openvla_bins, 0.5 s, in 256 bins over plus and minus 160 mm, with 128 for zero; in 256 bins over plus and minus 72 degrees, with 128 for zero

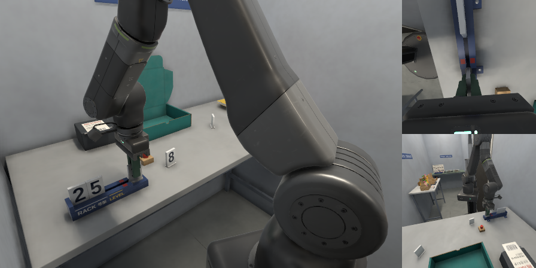R -191 109 648, -3 89 45, -67 -35 66, 7. Camera 448, 4 -89 -45

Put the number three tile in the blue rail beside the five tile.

99 139 104 128 128 128 3
